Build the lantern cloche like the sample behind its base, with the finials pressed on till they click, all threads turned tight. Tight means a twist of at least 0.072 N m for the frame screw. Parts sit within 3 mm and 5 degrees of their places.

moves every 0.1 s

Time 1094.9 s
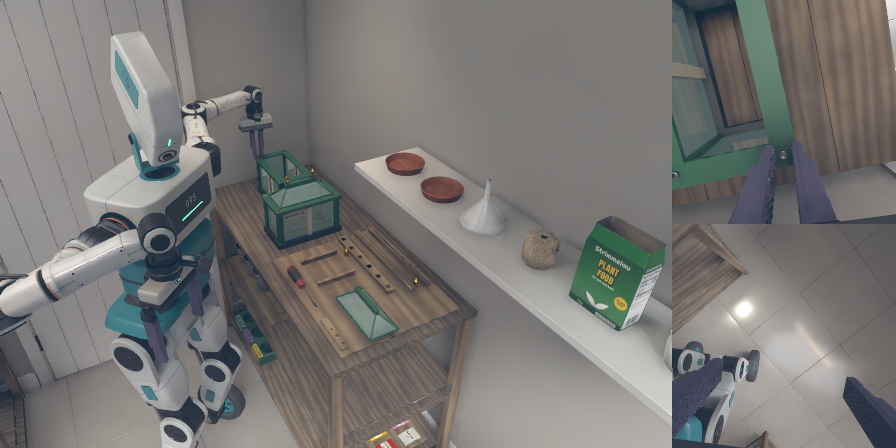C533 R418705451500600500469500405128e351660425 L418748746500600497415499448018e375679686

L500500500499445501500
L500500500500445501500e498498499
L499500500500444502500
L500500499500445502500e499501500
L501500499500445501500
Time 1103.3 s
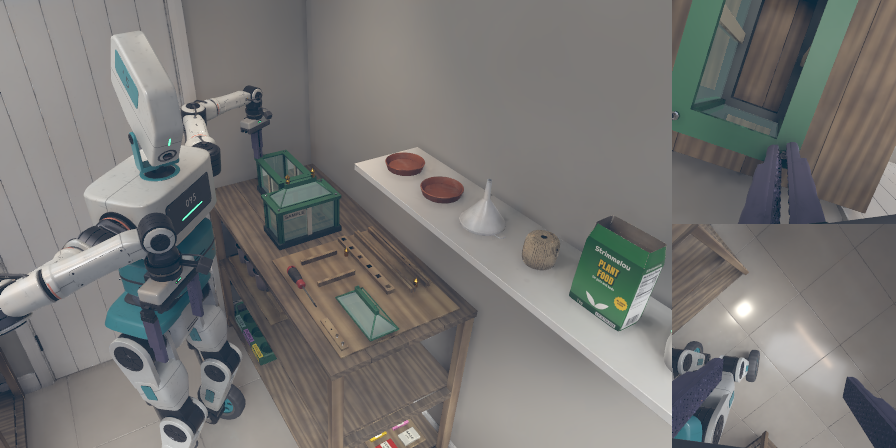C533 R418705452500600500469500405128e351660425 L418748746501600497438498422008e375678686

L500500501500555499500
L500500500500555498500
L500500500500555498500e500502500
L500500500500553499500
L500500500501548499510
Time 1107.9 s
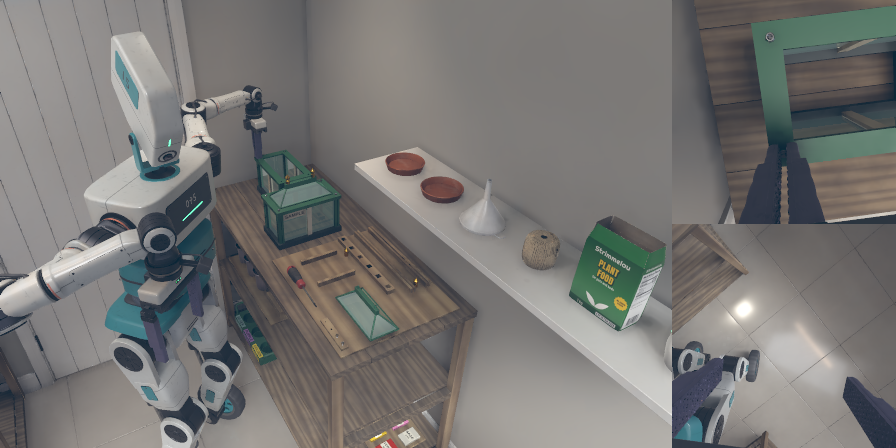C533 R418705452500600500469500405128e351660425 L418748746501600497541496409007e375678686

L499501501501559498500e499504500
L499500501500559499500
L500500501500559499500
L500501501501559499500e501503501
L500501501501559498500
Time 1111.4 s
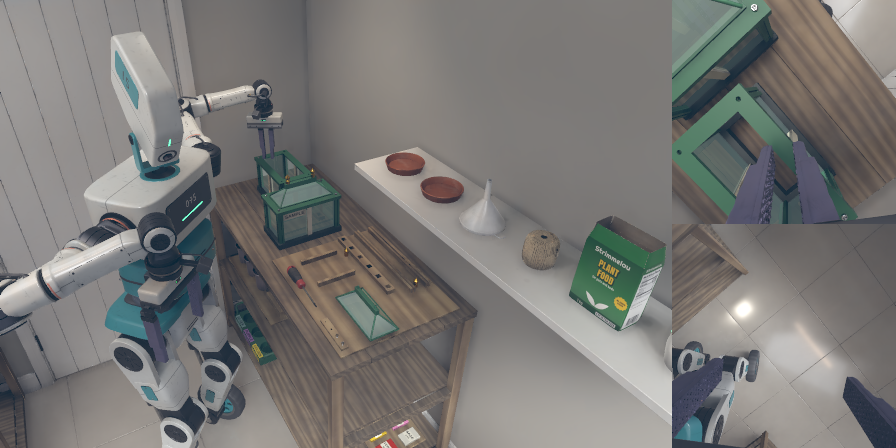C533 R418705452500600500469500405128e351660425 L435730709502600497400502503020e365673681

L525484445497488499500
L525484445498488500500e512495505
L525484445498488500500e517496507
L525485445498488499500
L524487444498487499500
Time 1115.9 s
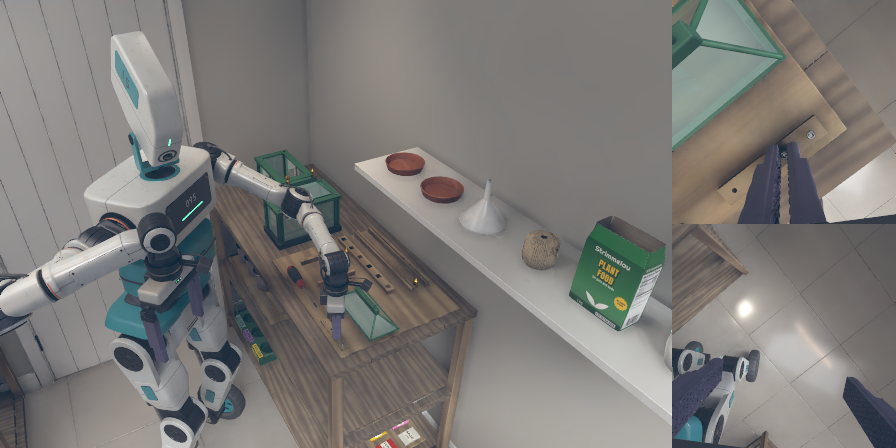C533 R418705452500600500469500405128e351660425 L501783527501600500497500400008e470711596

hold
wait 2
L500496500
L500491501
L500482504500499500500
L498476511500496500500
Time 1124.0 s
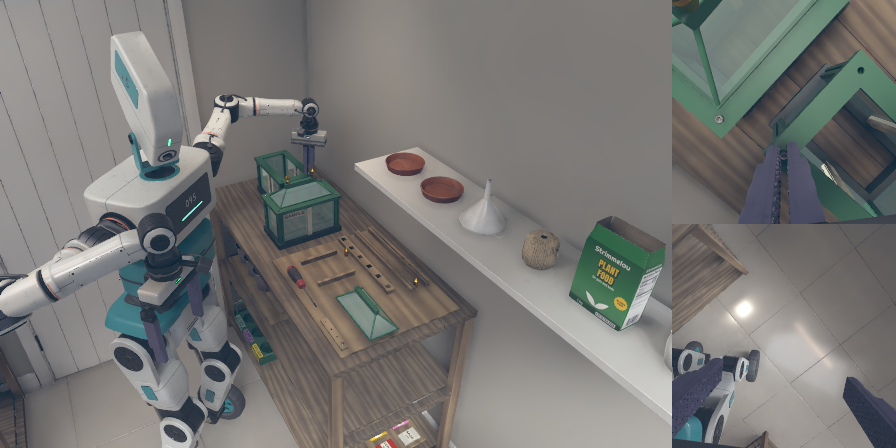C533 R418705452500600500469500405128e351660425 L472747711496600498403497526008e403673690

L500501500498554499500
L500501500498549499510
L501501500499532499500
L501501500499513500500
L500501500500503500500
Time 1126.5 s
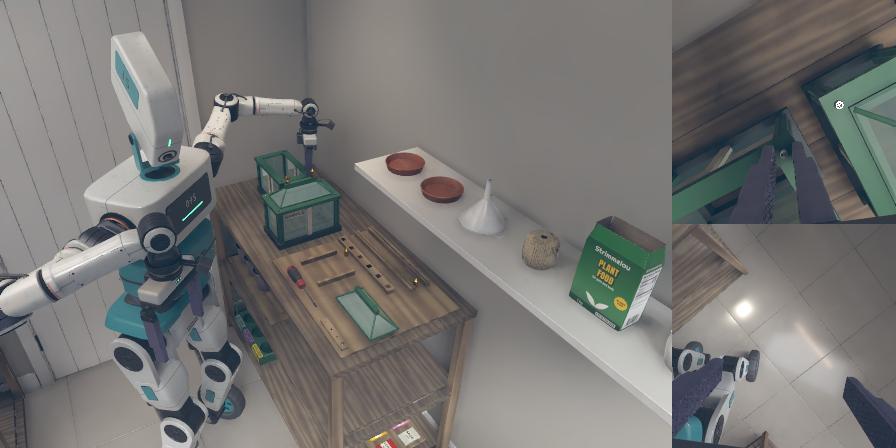C533 R418705452500600500469500405128e351660425 L472747710496600498526499404018e403671689

L500500499502443501500
L500500499502443501500
L501500500502444501500e501499500
L501500500502444501500
L501500500502444502500
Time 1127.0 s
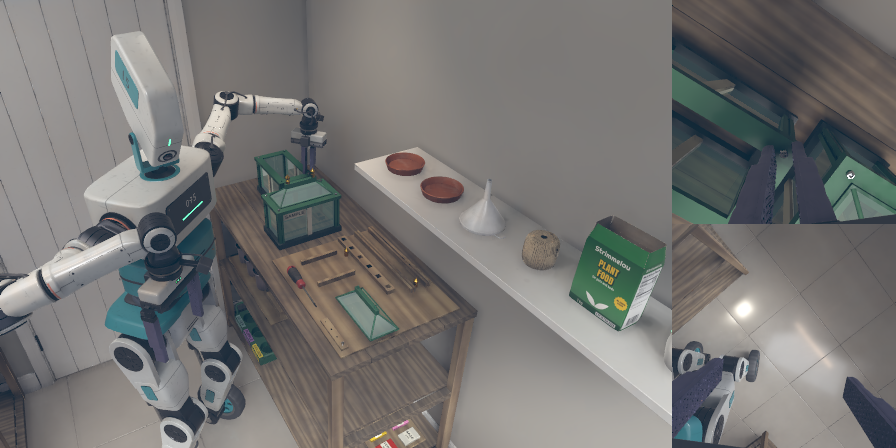C533 R418705452500600500469500405128e351660425 L472747710496600497597503477018e403669689

L500500500503444502500
L501500499503443501500e500500500
L501500500502443501500
L500500500502444501500
L500500500502444501500
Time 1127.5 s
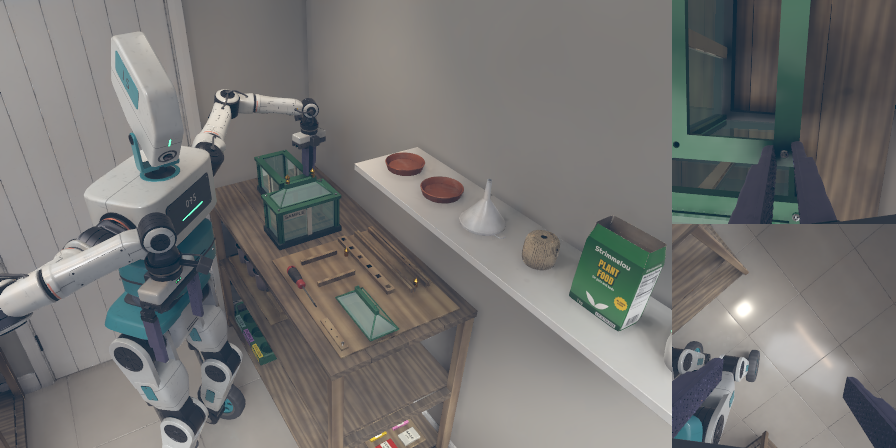C533 R418705452500600500469500405128e351660425 L472747710496600498567504574018e404668689

L500500501502445501500
L500500501502449501482e502499500
L500500501502467501500
L500500500501487500500
L500500500500497500500
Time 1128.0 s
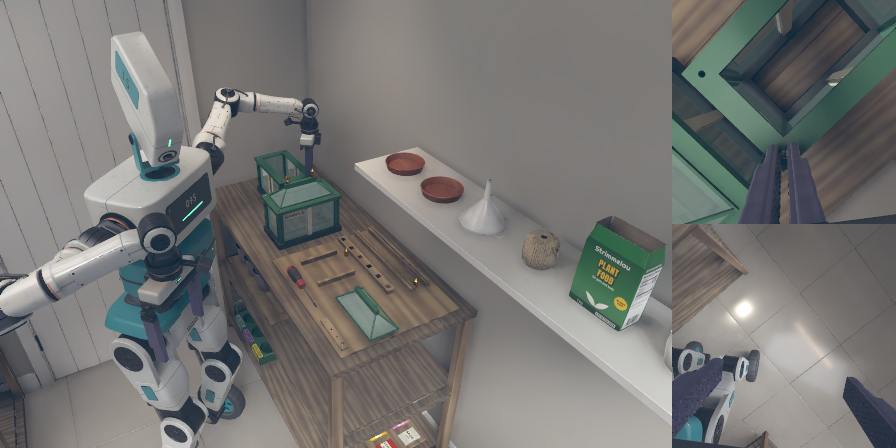C533 R418705452500600500469500405128e351660425 L472747710497600498511502599008e404666688

hold
hold
hold
hold
L500500499499524499500
L500500499498548499500
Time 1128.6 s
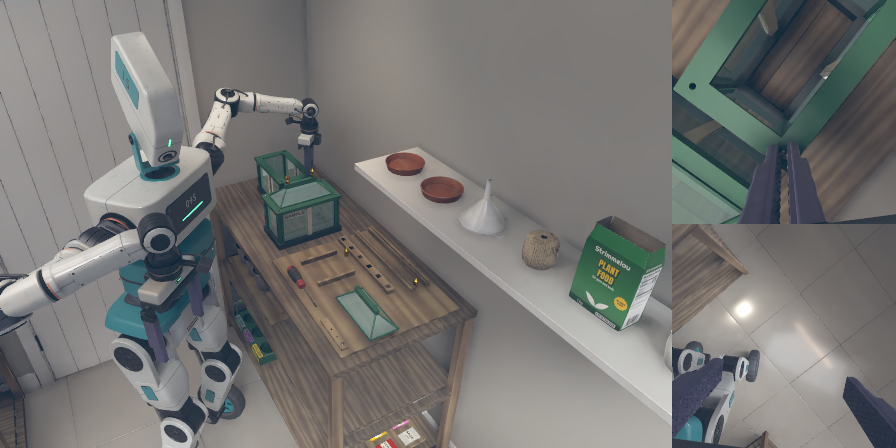C533 R418705452500600500469500405128e351660425 L472747710497600498536503593008e404666689

L500500499498556499500
L500500499497556499500e499505501
L499500500497556499500
L499500500498556499500
L499500500498556499500e499505501
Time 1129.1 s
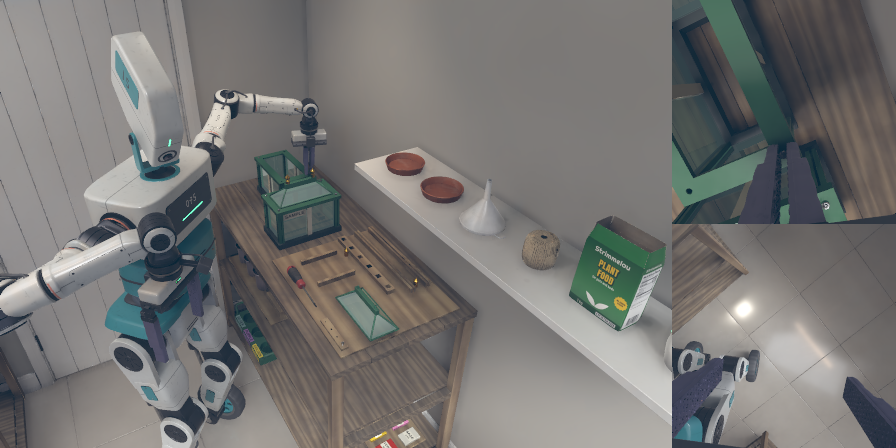C533 R418705452500600500469500405128e351660425 L472747710497600498599504514008e404668689

L499500500498557499500
L499500500498557499500
L499500500498556499500
L500500500498556500500e501505501
L500500500498557500500
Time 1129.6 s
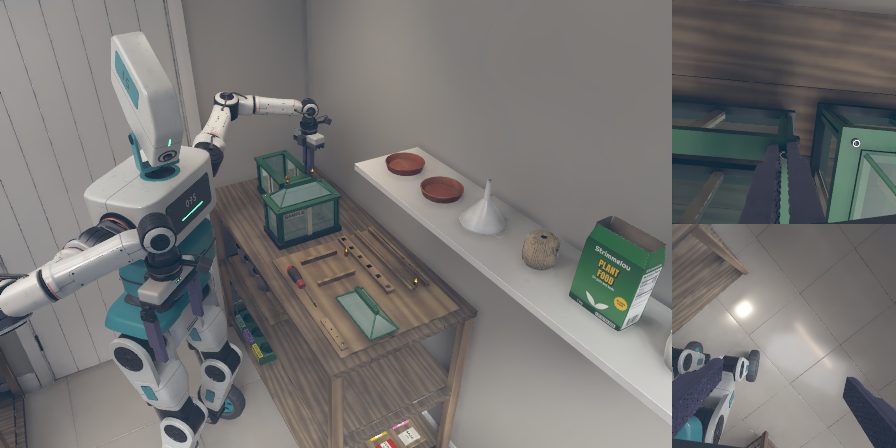C533 R418705452500600500469500405128e351660425 L472747710496600498560501420008e403670689

L500500501497557499500
L499500501497556499500
L500500501497556499500e500506501
L500500500498557499500
L500500500498557499500
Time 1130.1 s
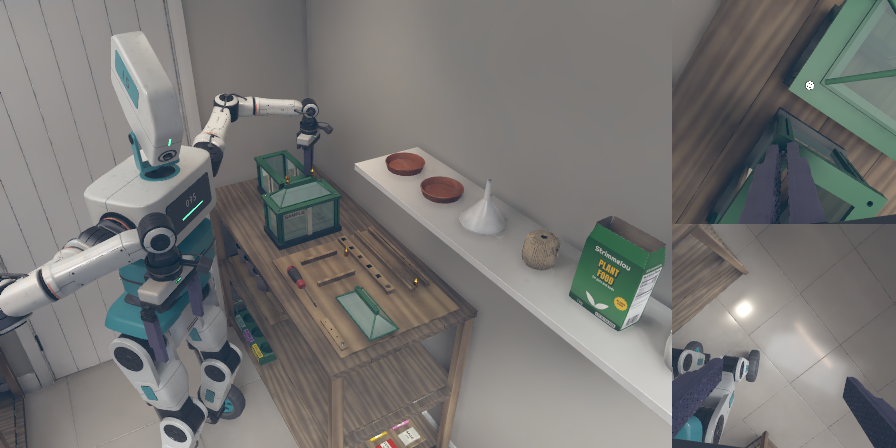C533 R418705452500600500469500405128e351660425 L472748710496600499458497409008e403672690

L500500500497556499500
L500500500497556499500
L501500500497557499500e500504500
L501500500498557500500
L501500500498556500500
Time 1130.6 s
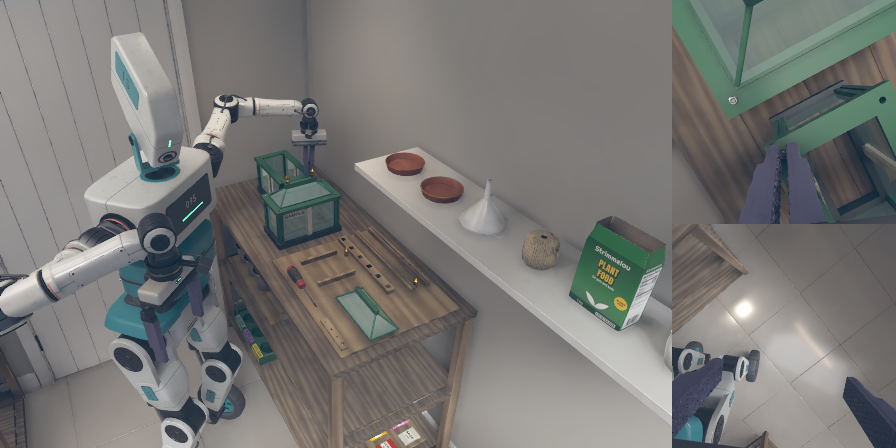C533 R418705452500600500469500405128e351660425 L472748711496600499400496493008e403673690

L500500500498556499500e500503501
L500500500497556499500
L500500500498555499500
L500500500498550499510
L500500500499533500500
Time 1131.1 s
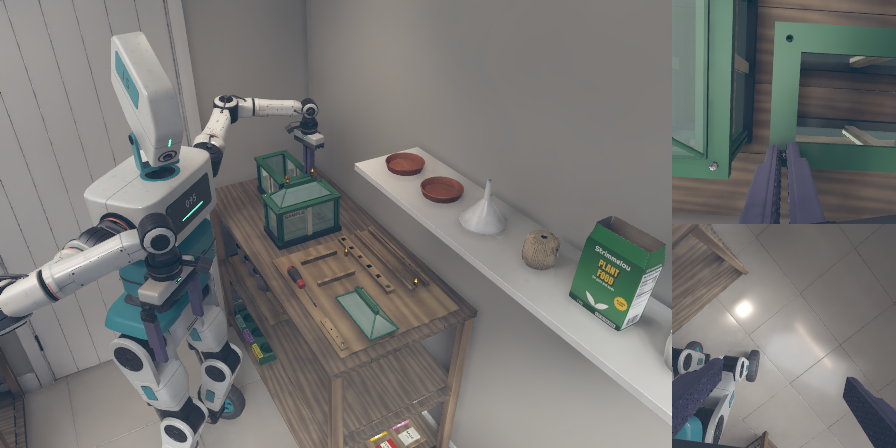C533 R418705452500600500469500405128e351660425 L472748711497600498438499579008e403673690

L500500500499514500500
hold
L500500500500500500500
hold
hold
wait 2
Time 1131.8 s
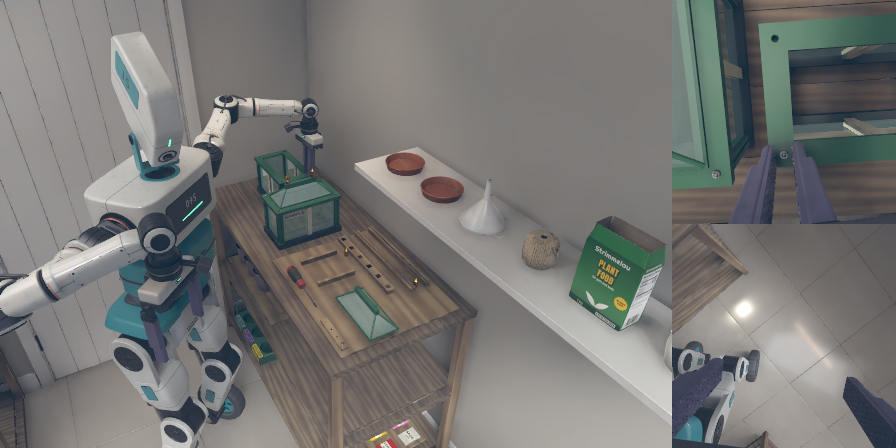C533 R418705452500600500469500405128e351660425 L472748710497600498444500583018e403673690

L500500500501476501500e500502500
L500500500502452501500
L500500500502444501500
L499499500502444501500e499500500
L499499501503444501500
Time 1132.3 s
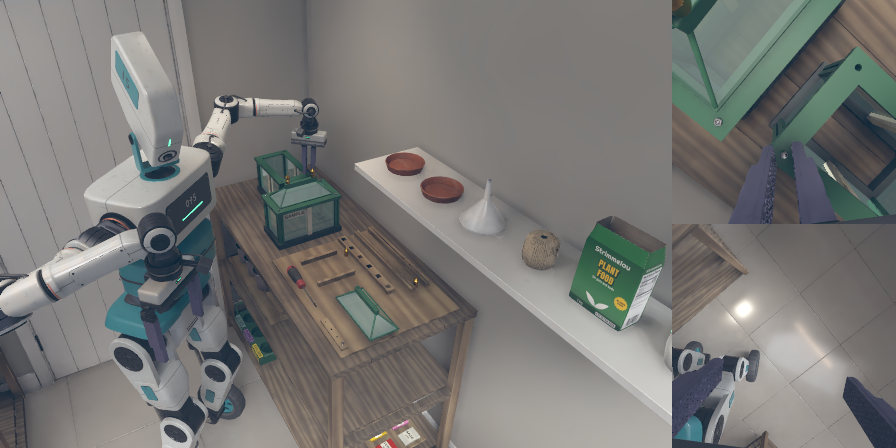C533 R418705452500600500469500405128e351660425 L472747711496600498400496509018e403673690

L499500500503443501500
L500500500502443501500
L500500500502444501500e501501500
L500500500502444501500
L499500499502443501500
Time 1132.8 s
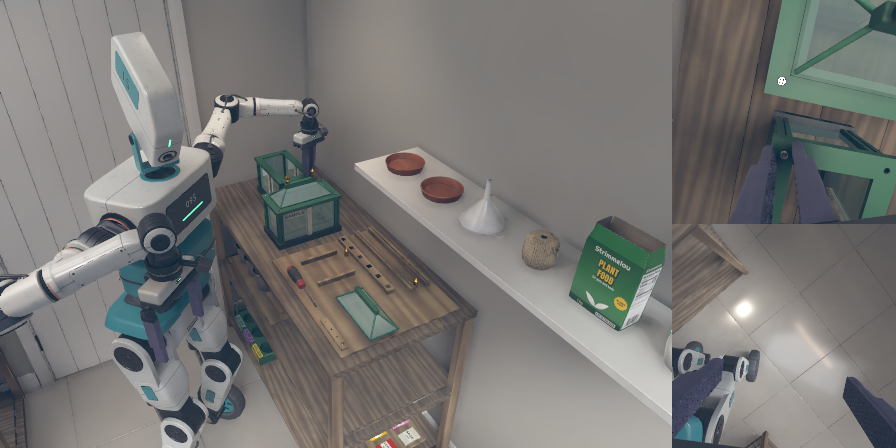C533 R418705452500600500469500405128e351660425 L472747711495600498445496417018e404673690

L499500500503443501500
L500500499503444501500
L500500499502444501500e500499500
L500500500502444500500
L501500500503443501500
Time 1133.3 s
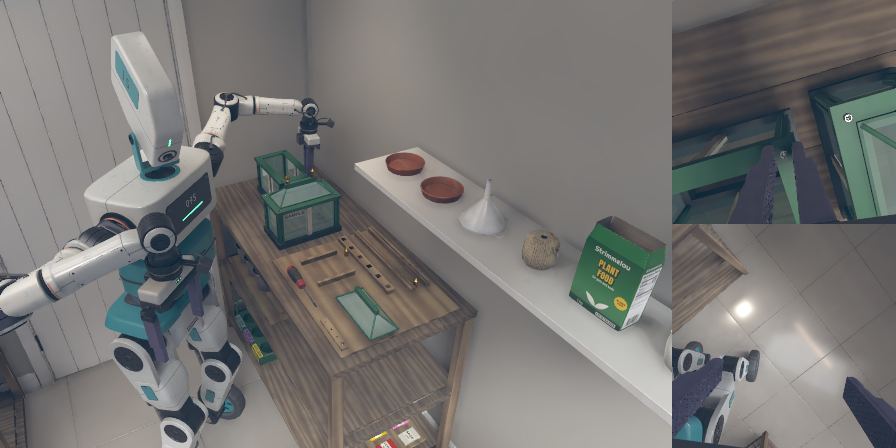C533 R418705452500600500469500405128e351660425 L472747710496600498547500411018e403671689

L500500499503443501500e501499500
L501500499502444501500
L500500500502444501500
L501500500502444501500
L501500500502443501500e500499500
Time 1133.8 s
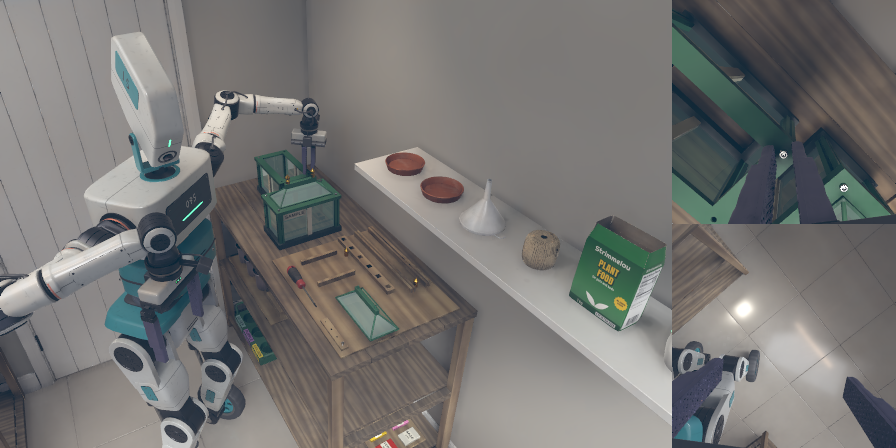C533 R418705452500600500469500405128e351660425 L472747710496600497600504498018e404669689

L500500500502443501500
L500500500503444501500
L500500500503444501500
L501500500502444501500e500497499
L501500501502445501500
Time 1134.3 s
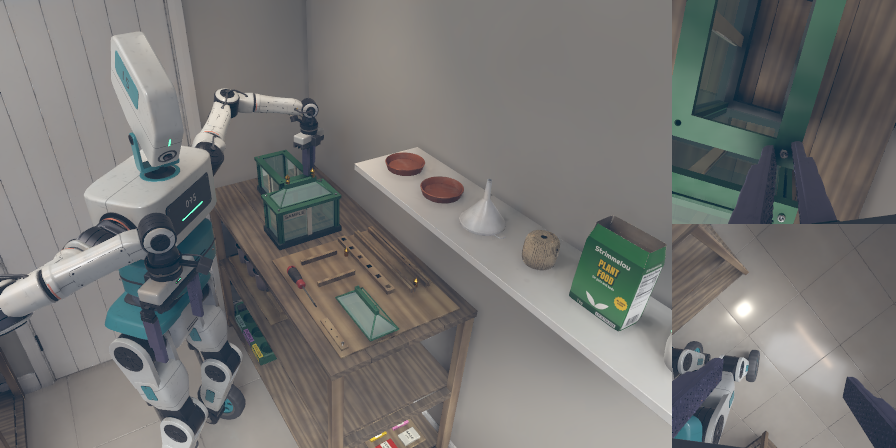C533 R418705452500600500469500405128e351660425 L472747710497600498550503587018e404667689

L500500501502449501482
L500500500501467501500
L500499500500487500500
L500500500500497500500
hold
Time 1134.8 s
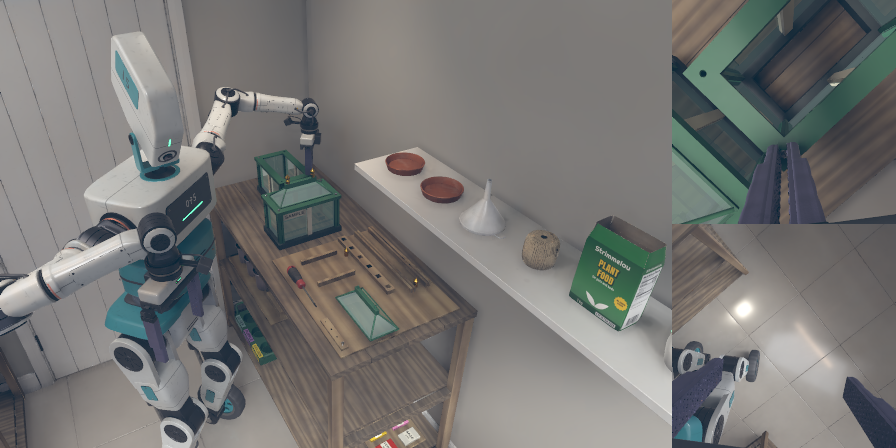C533 R418705452500600500469500405128e351660425 L472747710497600498511502599008e404666688

hold
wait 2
L500500500499524500500e499505501
L500500500498548499500
L500500500498556499500
L499500499498556499500
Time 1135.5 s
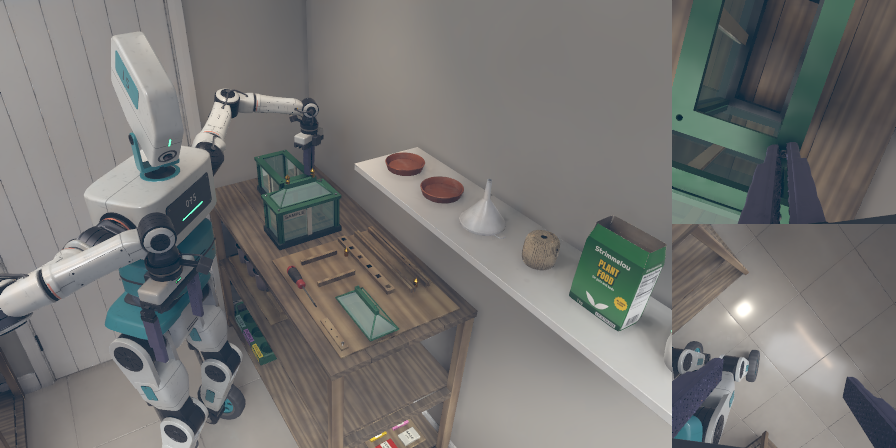C533 R418705452500600500469500405128e351660425 L472747710496600498563504578008e404667689

L499500499498556499500e497505501
L500500500497556499500
L500500500497556499500
L499500500498556499500
L499500500498557499500e499505501
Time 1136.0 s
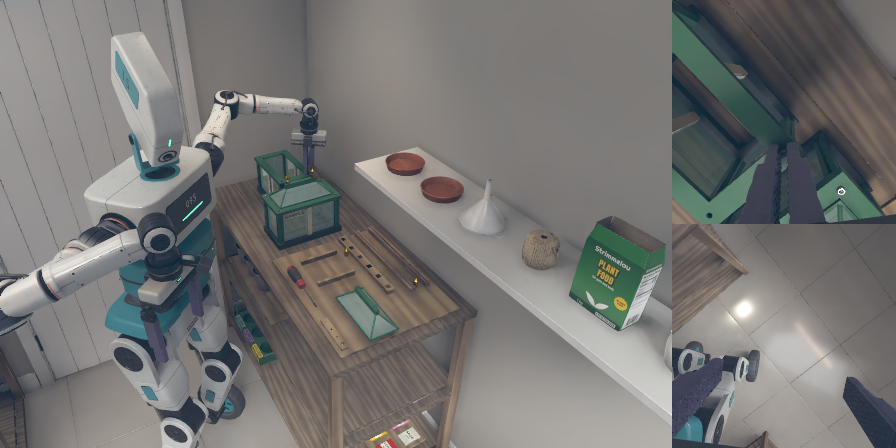C533 R418705452500600500469500405128e351660425 L472747710496600498598503483008e404669689

L499500500498557499500
L500500500498556499500
L500500500498556499500
L500500500497557499500
L500500500497557499500e500505501
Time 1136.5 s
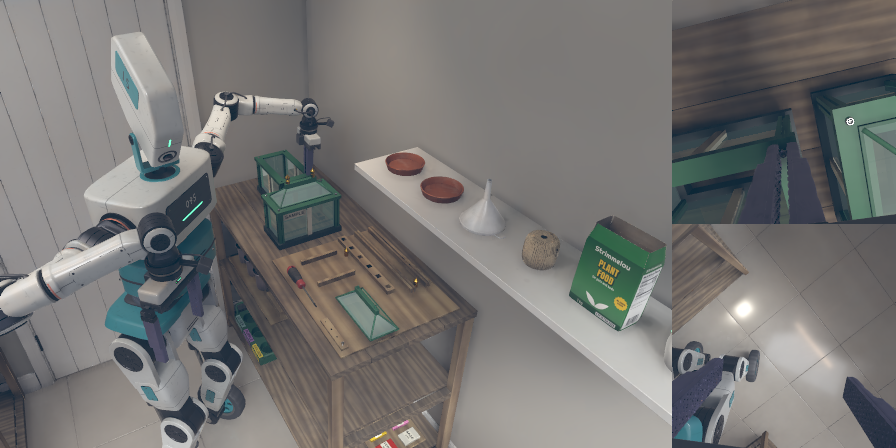C533 R418705452500600500469500405128e351660425 L472747710496600498532500405008e403670689

L500500500498556499500
L500500500498556499500
L500500501497557500500
L500500501497557500500e502506501
L500500500497556499500
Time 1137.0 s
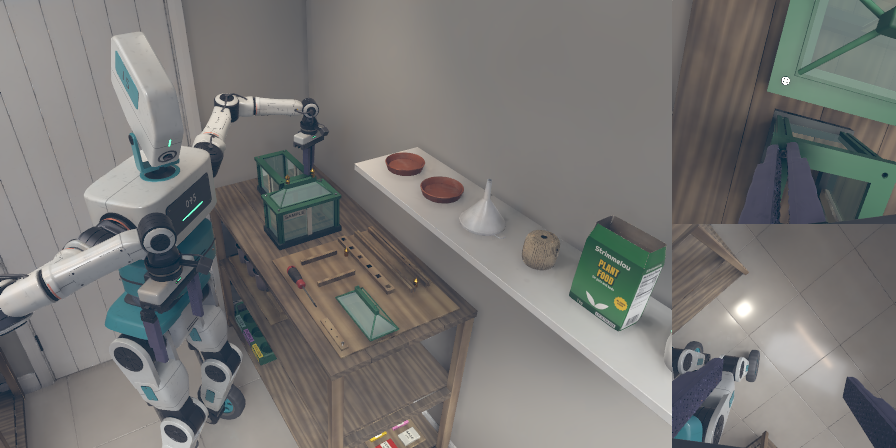C533 R418705452500600500469500405128e351660425 L472747711495600498432496427008e403672690

L501500500498556499500
L500500500498557499500
L500500500497557499500e499503500
L500500500497556499500
L500500500498556499500
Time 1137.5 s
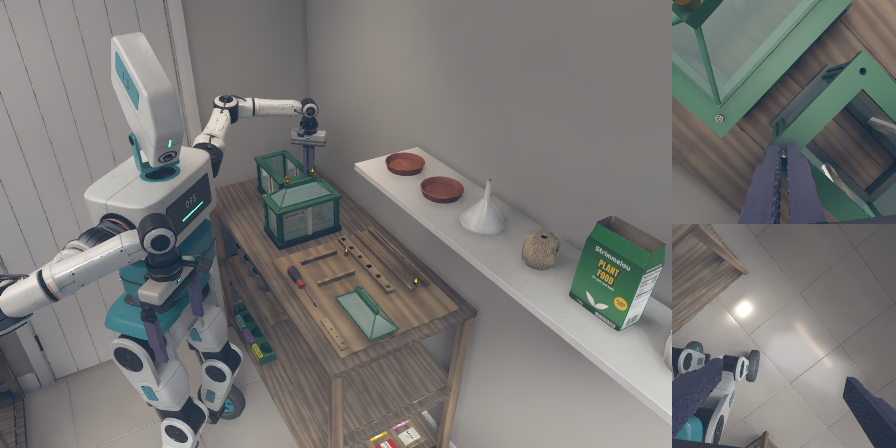C533 R418705452500600500469500405128e351660425 L472747711497600498403497524008e403673690

L500500500498555499500
L500500500498550500510e502505501
L501500500499532500500
L501500500500513500500
L500500500500504500500
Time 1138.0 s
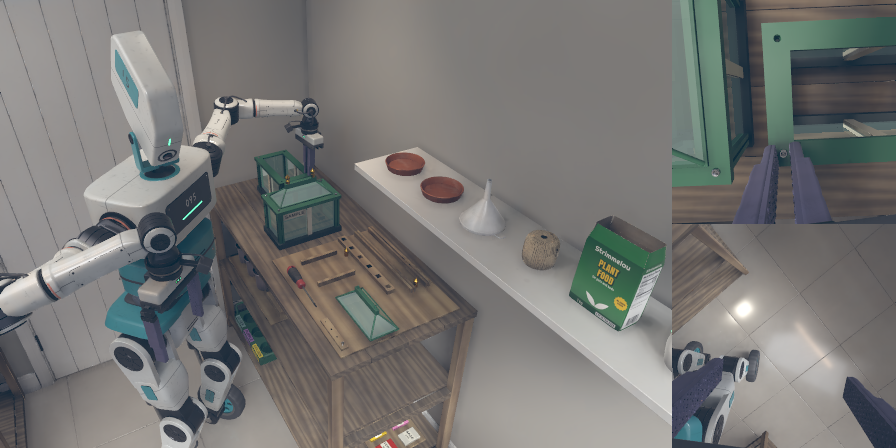C533 R418705452500600500469500405128e351660425 L472747711496600498443499582018e403674690

hold
hold
hold
hold
L500500500501476500500
L499500500502452501500
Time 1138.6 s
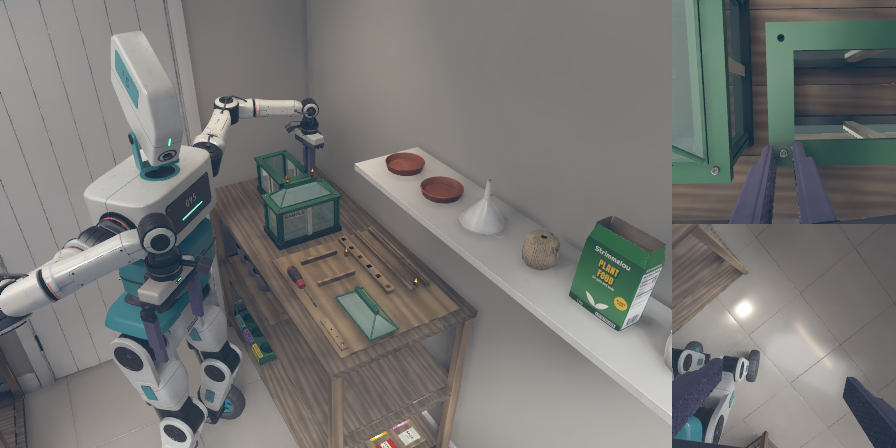C533 R418705452500600500469500405128e351660425 L472748711496600498432499574018e403674690

L499500500502444501500
L499500500502444501500e500500500
L500500500502444501500
L500500500502443501500
L500500500503443501500
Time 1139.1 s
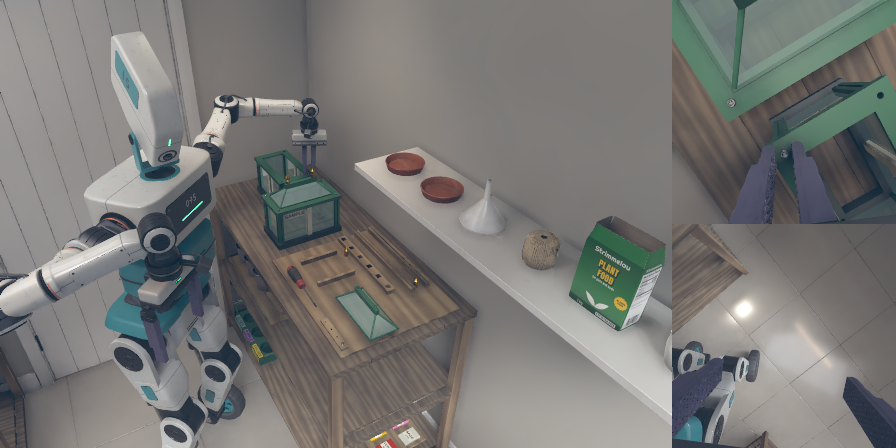C533 R418705452500600500469500405128e351660425 L472748710496600498403496476018e403673690

L499500500503444501500e500499500
L499500500502444501500
L499500500502443501500
L500500500502443501500
L500499499502444501500e499500500
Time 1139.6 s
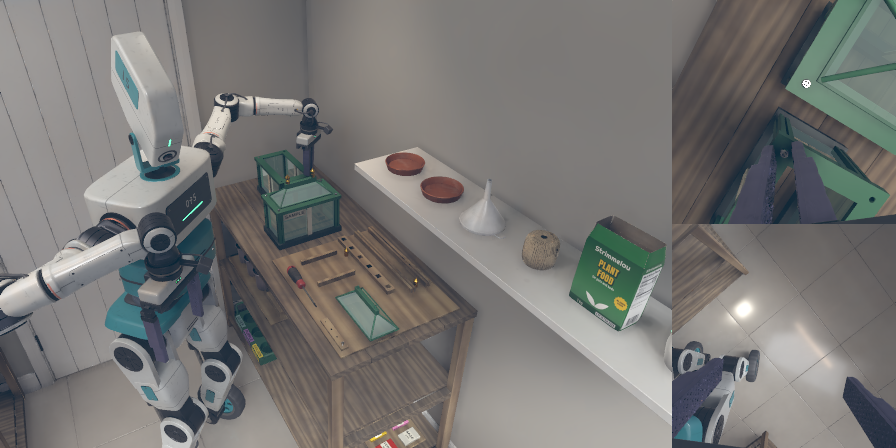C533 R418705452500600500469500405128e351660425 L472748710495600498474497403018e404671689

L500500499503444501500
L501500499503444501500
L500500500502444501500
L500500500502443501500e500500500
L500500499503443501500
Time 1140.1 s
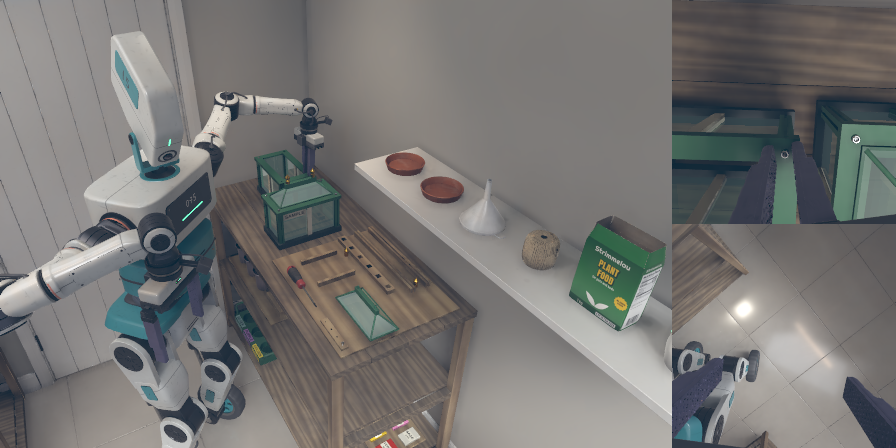C533 R418705452500600500469500405128e351660425 L472747710496600497572501431018e404670689

L501500499503444501500
L501500500502444501500
L501500500502444501500
L500500500502443501500e500499500
L500500500502443501500
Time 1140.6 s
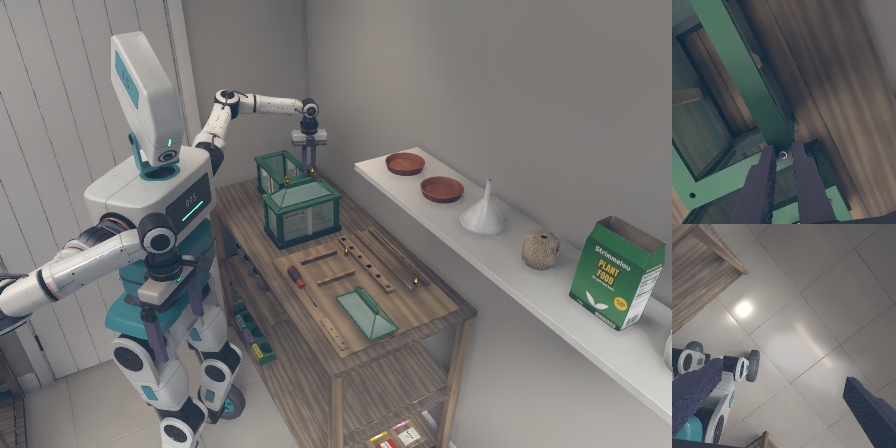C533 R418705452500600500469500405128e351660425 L472747710496600497595504530018e404668689

L501500500502444501500
L501500500503444501500
L500500501503445501500e499497499
L499500501502450501482
L500500500501468501500
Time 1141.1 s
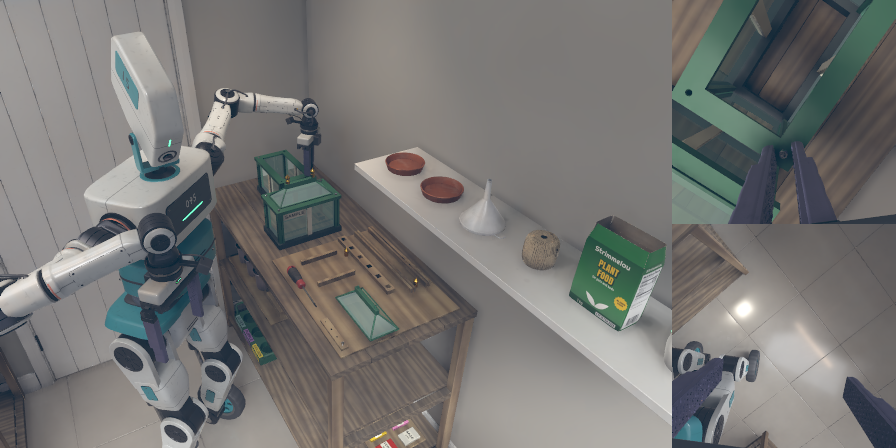C533 R418705452500600500469500405128e351660425 L472747710497600498523502597018e404667689

L500500500500486500500
L500500500
hold
hold
hold
hold
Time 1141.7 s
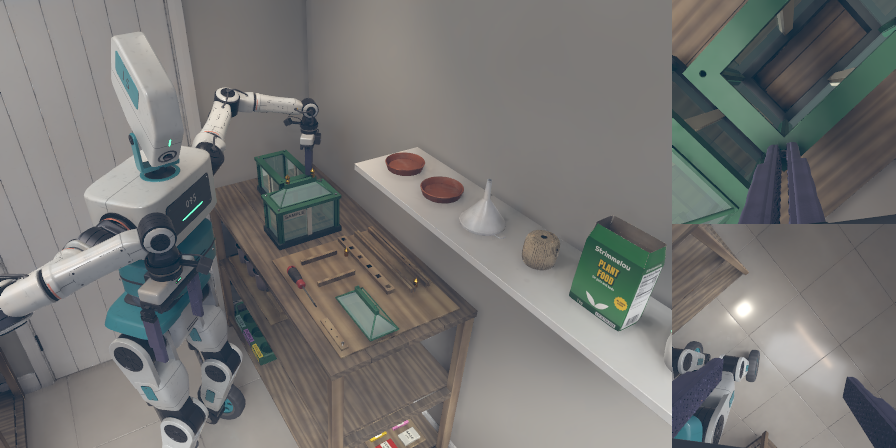C533 R418705452500600500469500405128e351660425 L472747710497600498511502599008e404666688

L500500500499524500500
L500500500498548499500
L500500500498556499500e498505501
L499500499498556499500
L499500499498556499500
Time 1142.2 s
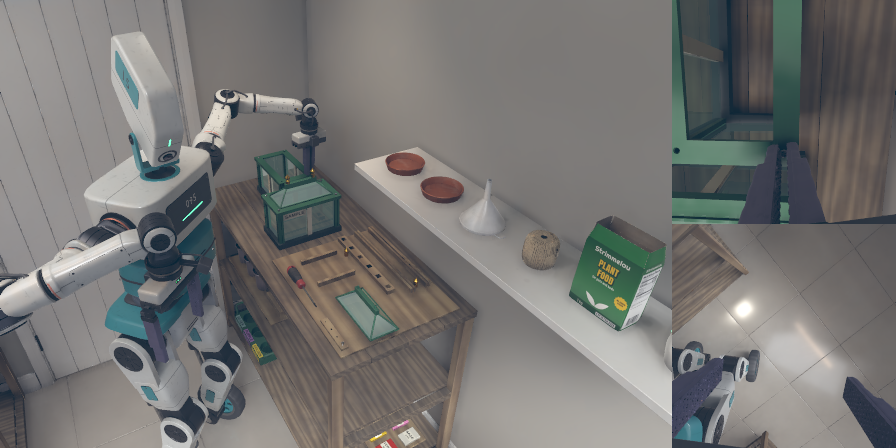C533 R418705452500600500469500405128e351660425 L472747710496600498584504554008e404668689

L500500500498556499500e499505501
L500500500498556499500
L499500500497557499500
L499500500497557499500
L499500500498556499500e500504501
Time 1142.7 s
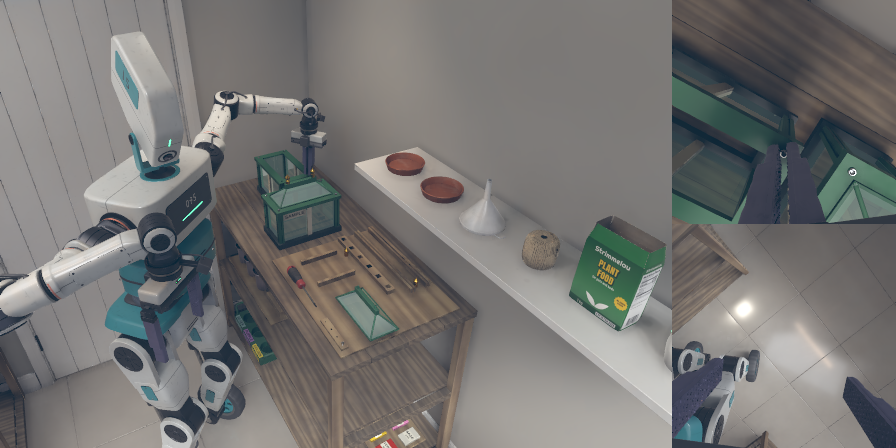C533 R418705452500600500469500405128e351660425 L472747710496600497588502452008e404669689

L500500500498556499500
L500500500498557499500
L500500500498557499500e500504501
L500500500498556499500
L500500500497556499500
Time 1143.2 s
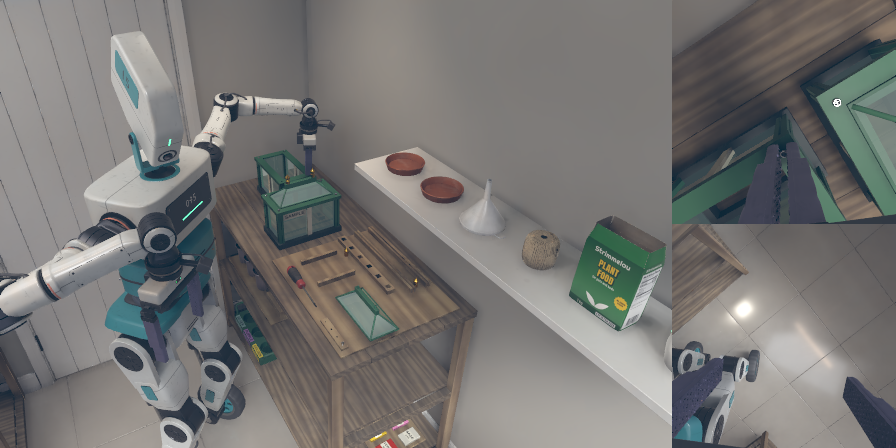C533 R418705452500600500469500405128e351660425 L472748710496600499501499400008e403671689

L500500500497557499500
L500500500497557499500e501506501
L500500501498556499500
L501500500498556499500
L500500500498556500500
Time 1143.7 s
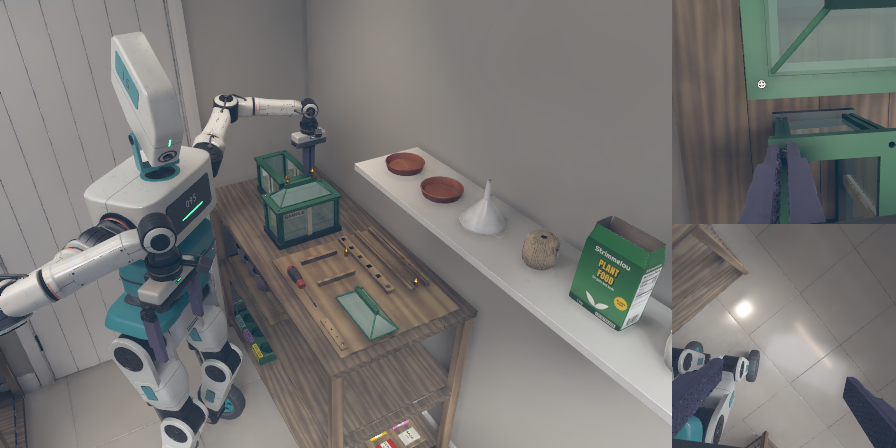C533 R418705452500600500469500405128e351660425 L472748711496600499413496452008e403672690

L500500500498557500500
L500500500497557499500e501504501
L500500500497556499500
L500500500498556499500
L500500500498555499500
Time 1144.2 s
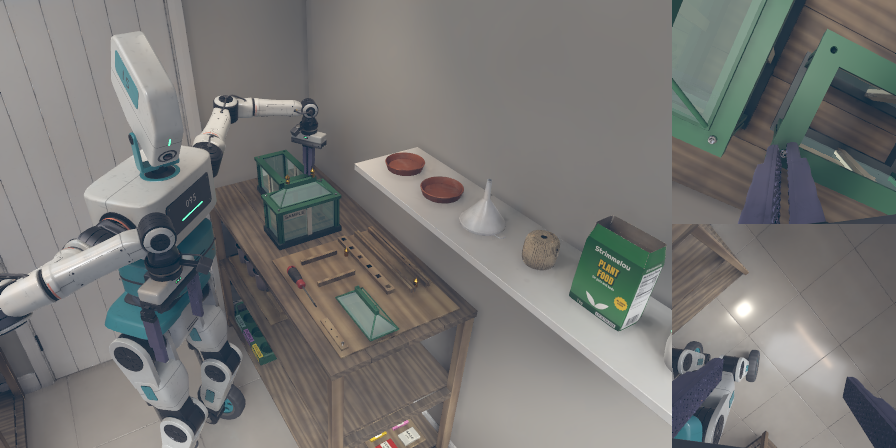C533 R418705452500600500469500405128e351660425 L472748710497600499415498553008e403673690

L501500500498550500510e501504500
L501500500499532500500
L500500500499514500500
hold
hold
